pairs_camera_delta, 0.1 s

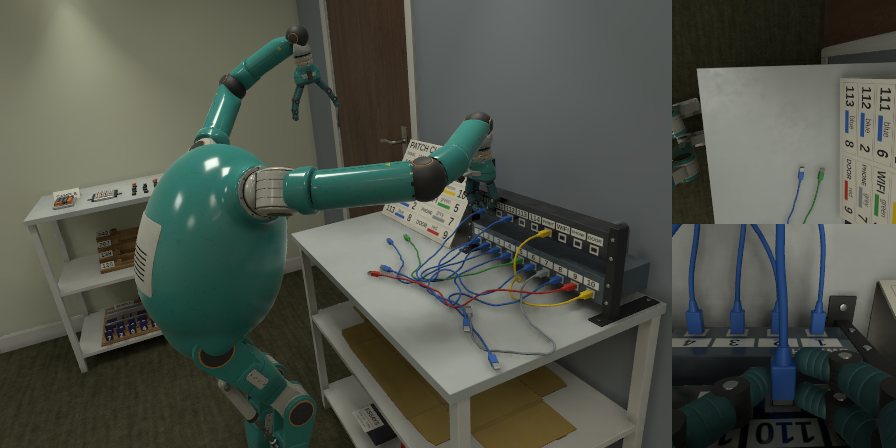R 405 -44 1283, 20 88 44, -46 -31 83, 11, tips 0 -15 145, 12 14 146, -12 13 146. L -69 -387 1567, 23 85 47, 92 -35 19, 126, tips 0 75 145, 12 -74 147, -12 -74 147. Base. Camera 1413, -11 -93 -35

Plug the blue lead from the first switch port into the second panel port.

R: position x=-3 y=+1 z=-1 rotation rx=+0.2 ry=+0.0 rz=-0.1 grip=-2 thumb thumb_x=+0 thumb_y=+1 thumb_z=-1 index index_x=+0 index_y=-1 index_z=-1 middle middle_x=+0 middle_y=-1 middle_z=+0 | L: position x=+0 y=+0 z=+0
